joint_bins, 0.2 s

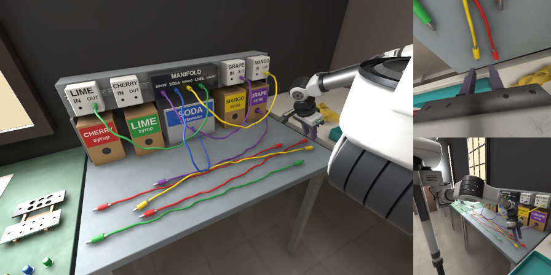R joints 86 106 -114 106 76 -75 121, 607 -394 74, -6 -43 -90, 99 -13 0, 29. Torso joints 645. Base. Camera 184 253 499, 77 -34 -54, -43 -90 -5

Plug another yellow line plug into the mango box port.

128 128 128 126 134 124 137 67 128 128 128 128
